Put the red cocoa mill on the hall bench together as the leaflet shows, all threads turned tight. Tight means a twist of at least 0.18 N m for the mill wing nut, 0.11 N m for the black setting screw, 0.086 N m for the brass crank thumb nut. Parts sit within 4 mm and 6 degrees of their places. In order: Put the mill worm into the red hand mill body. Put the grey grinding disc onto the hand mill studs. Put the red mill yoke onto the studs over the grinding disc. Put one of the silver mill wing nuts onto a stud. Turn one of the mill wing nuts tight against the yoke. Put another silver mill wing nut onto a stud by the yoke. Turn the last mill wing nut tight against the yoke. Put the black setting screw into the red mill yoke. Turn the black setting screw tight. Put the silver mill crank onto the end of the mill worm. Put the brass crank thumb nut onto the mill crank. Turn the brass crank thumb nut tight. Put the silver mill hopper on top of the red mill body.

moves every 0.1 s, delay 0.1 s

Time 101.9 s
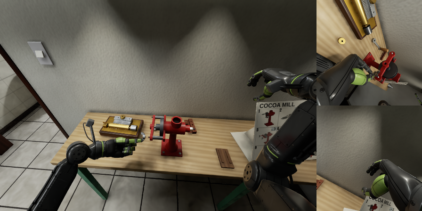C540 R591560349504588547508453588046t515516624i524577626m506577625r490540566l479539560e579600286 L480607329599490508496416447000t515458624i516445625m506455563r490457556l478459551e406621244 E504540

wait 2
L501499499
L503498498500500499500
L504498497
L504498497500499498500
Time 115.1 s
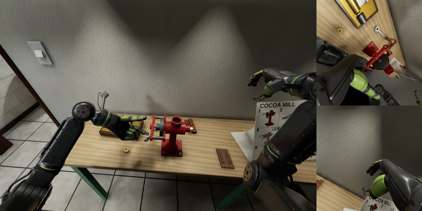C540 R591560349504588547508453588046t515516624i524577626m506577625r490540566l479539560e579600286 L485589332600499491498401483073t515513623i515393623m506457574r490460566l478461559e402606278 E504540

L499488488
L499493486i499503501
L499498484
L499504484i498503501
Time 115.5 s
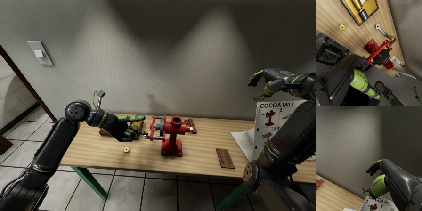C540 R591560349504588547508453588046t515516624i524577626m506577625r490540566l479539560e579600286 L485586327600499491498402483073t515513623i517393623m506457574r490460566l478461559e401606277 E504540

L499509487i497503500
L499512491
L499514495i498498499
L500517497i498496499
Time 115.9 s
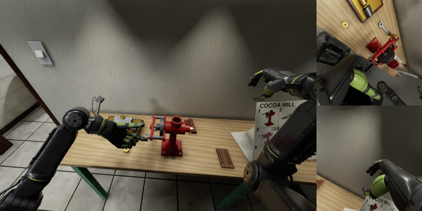C540 R591560349504588547508453588046t515516624i524577626m506577625r490540566l479539560e579600286 L485591323600499491497402483070t515513623i515399625m506457574r490460566l478461559e399608271 E504540

L501518505i499494498
L502517517
L502506524e513501515
L502488524i501497499
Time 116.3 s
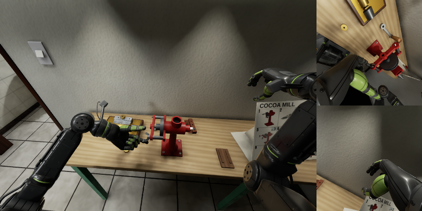C540 R591560349504588547508453588046t515516624i524577626m506577625r490540566l479539560e579600286 L485597328600499491497401483071t515512623i514397624m506457574r490460566l478461559e400610270 E504540

L502478515i501497499
L501477502
L499481492
L498484489
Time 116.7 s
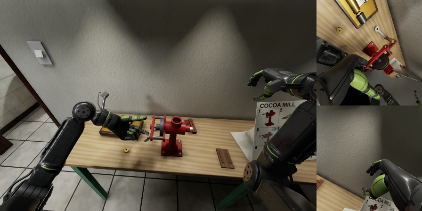C540 R591560349504588547508453588046t515516624i524577626m506577625r490540566l479539560e579600286 L486590332600499491498401483071t515513623i515396624m506457574r490460566l478461559e403607277 E504540

L498488487
L499493485i499498499
L499499484i499497499
L499504485
